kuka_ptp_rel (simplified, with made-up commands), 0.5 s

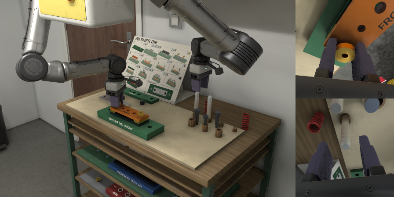R joints 37 39 -68 104 48 -85 -31, 421 -187 163, 0 0 -100, -100 1 0, 44. L joints -33 -9 -23 117 -19 -89 130, 175 69 95, 0 0 -100, -91 -41 0, 27. Torso joints 590. Base. Camera -620 -875 635, 66 64 -39, 69 -73 -1

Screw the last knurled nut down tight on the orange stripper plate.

R: PTP_REL {A1 0.00, A2 0.09, A3 0.01, A4 0.03, A5 0.02, A6 0.00, A7 -0.04}
L: PTP_REL {A1 8.58, A2 15.05, A3 -13.18, A4 -0.17, A5 9.92, A6 -4.61, A7 -30.58}
L: GRIP(18.0)
